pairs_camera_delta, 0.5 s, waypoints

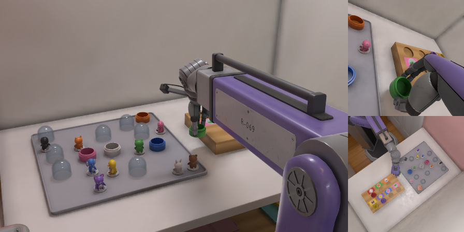R 71 32 1141, -1 90 43, 30 -41 86, 42, tips 15 16 122, 24 74 123, 7 73 123, -8 28 67, -17 31 58. Base. Camera 605, 0 -90 -43

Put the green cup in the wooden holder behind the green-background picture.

position x=+105 y=-31 z=+59 rotation rx=+0.3 ry=-6.1 rz=-3.2 grip=-14 thumb thumb_x=+1 thumb_y=+18 thumb_z=-4 index index_x=-1 index_y=-10 index_z=-1 middle middle_x=+0 middle_y=-10 middle_z=-3 ring ring_x=+0 ring_y=+0 ring_z=-2 little little_x=+0 little_y=+0 little_z=+0 | base forward=+0 left=+0 turn_left=+0.1
